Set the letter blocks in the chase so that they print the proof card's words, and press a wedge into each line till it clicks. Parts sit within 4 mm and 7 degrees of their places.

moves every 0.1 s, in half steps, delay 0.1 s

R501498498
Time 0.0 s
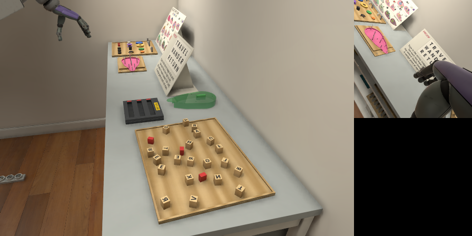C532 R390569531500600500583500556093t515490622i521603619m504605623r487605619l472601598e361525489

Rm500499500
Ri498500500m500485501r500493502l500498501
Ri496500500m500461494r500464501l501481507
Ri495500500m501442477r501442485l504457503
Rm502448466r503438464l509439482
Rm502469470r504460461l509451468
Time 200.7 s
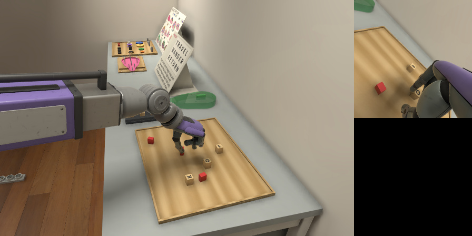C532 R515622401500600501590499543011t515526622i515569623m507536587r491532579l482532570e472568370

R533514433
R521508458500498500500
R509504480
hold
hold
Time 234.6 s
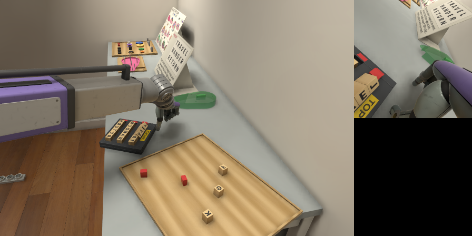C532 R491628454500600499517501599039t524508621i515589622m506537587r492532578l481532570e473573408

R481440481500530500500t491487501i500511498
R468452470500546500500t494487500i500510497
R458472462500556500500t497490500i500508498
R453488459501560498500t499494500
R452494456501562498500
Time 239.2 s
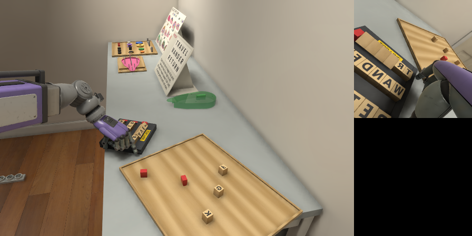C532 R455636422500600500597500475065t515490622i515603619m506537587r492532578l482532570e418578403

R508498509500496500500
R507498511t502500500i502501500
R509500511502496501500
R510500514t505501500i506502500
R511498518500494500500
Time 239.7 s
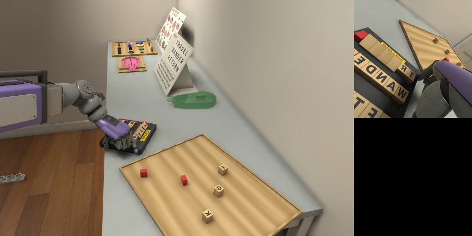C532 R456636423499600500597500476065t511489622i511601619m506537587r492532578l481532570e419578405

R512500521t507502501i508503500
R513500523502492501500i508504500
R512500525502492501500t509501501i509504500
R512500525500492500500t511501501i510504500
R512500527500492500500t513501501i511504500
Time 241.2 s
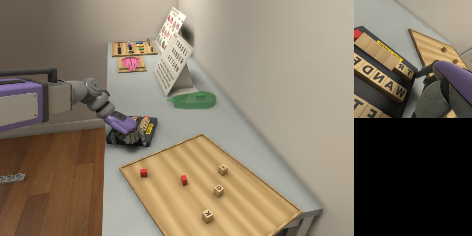C532 R461636431500600500599500485063t516492622i522604619m506537587r492532578l482532570e424578411

R507500522500496500500
R507500523503496499500t517498499i507502499
R508500526503496499500t517498499i506502499
R508500526502496501500i506502499
R507500528500496500500i505502499
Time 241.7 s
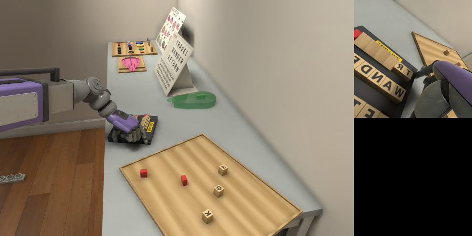C532 R462636433500600500599500488064t516490622i520602619m506537587r492532578l481532570e425579412

R507500528500496500500i505501499
R509500529500496500500t518499499i505500500
R509500529502496501500i504499501
R507500528502496501500i504498502
R507500528t520500500i505496502
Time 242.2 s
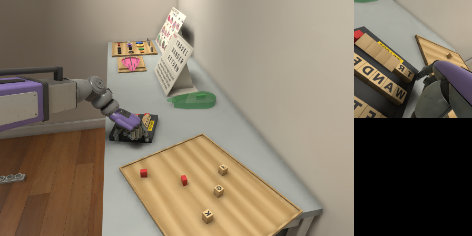C532 R463636436500600500600500491064t513489621i516600619m506537587r492532578l481532570e426579414

R507500528500498500500i506495502
R509500529500496500500t521501500
R509500530t522503500i508496502
R507500530501498503500t522504500
R507500530501496503500t523505500i509496501
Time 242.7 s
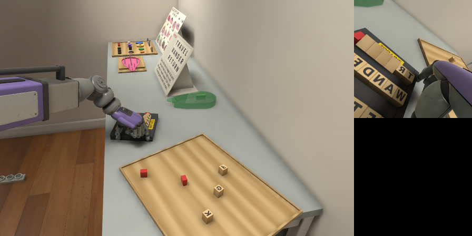C532 R465636439501600500600499494065t513487621i514598620m506537587r492532578l481532570e427579416

R506500525t520505500
R507500522501498503500
R507500523502498501500t517506500i505496501
R508500526502498501500t517506500i506496502
R507500528499498502500i506496502
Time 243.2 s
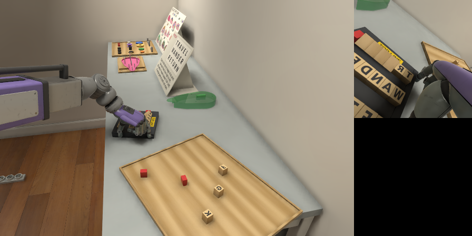C532 R466636442500600500600500497063t517488621i516596620m506537587r492532578l482532570e428579418

R507500528499496502500t516506500i506495502
R507502530t516506500
R507502530502498501500
R507502530502496501500
R506502532i508496501
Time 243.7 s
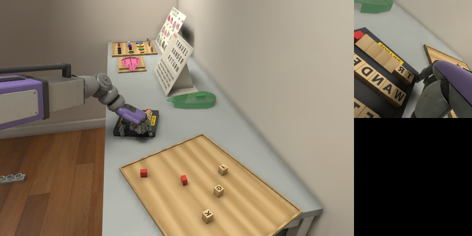C532 R467636445500600499600500499060t515490622i514595620m506537587r492532578l481532570e429579420

R506502532501496503500
R506502532i509497501
R504502531502496501500
R504502533502496501500i509496502
R504502533502496501500t520504501i510496502
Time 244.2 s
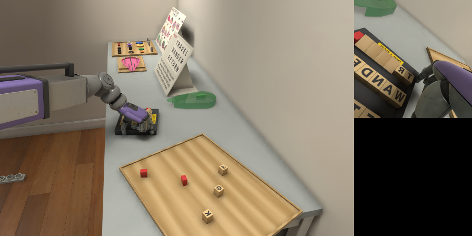C532 R468636448500600500600500502060t514491622i514595620m506537587r492532578l481532570e430579422

R505502534500496500500t520503500i510495502
R504502533499496502500
R504502533501496503500i511495501
R504502533502496501500t521504500i511496501
R504502533502496501500
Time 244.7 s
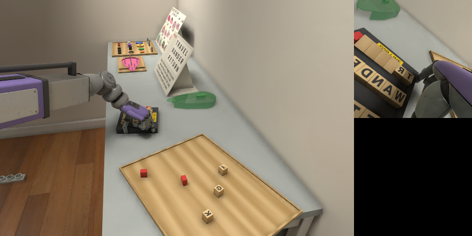C532 R469636450500600500600500504060t513491622i515595620m506537587r492532578l482532570e431579425

R504502533500494500500
R501502534
R501502534501496503500i509495502
R501502534501496503500t521504500
R502502532502496501500i509494502
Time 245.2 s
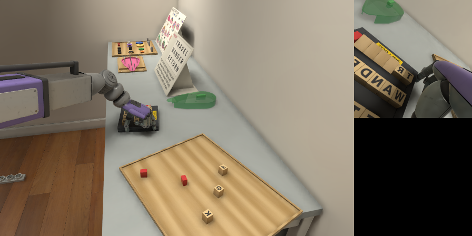C532 R470636454500600500600500507060t513491622i516595621m506537587r492532578l481532570e432579427

R502502532500496500500
R502502532500496500500t522504500
R501502534499496502500
R501502534501496503500i509495501
R501502534501496503500i508496501
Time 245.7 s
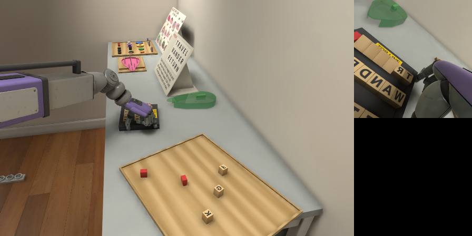C532 R470636457500600499599500510060t513491622i516595621m506537587r492532578l481532570e433579429

R500502532502496501500
R500502532
R501502534499496502500
R501502534499496502500
R499502534502496501500
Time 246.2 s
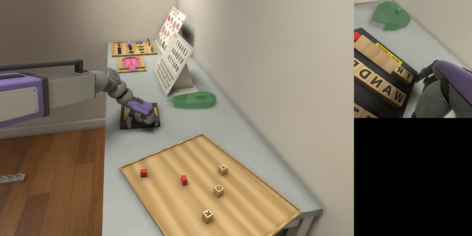C532 R471636459500600499599500513060t513491622i516594621m506537587r492532578l481532570e434580431

R499502527i506496501
R500502523499498502500i504496501
R500502525t517505500i503497501
R501502528502498501500i504497501
R500502530502496501500i504498500
